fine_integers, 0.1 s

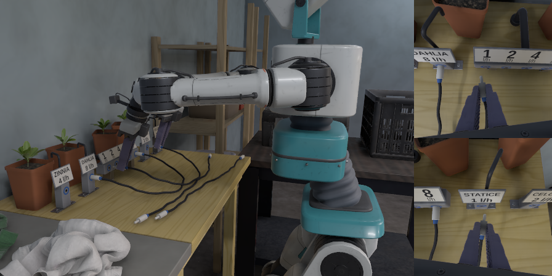R 607 -214 66, 34 -4 -94, -15 -99 -1, 12. L 604 68 67, 34 -3 -94, 16 -98 9, 12. Base. Camera 28 1024 413, 29 -93 -23, -95 -30 1
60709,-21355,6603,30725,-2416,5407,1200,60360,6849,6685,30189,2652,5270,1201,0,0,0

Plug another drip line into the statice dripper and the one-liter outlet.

61366,-21201,6099,31032,-547,5577,0,61232,6445,5980,30009,807,5311,0,25,0,0
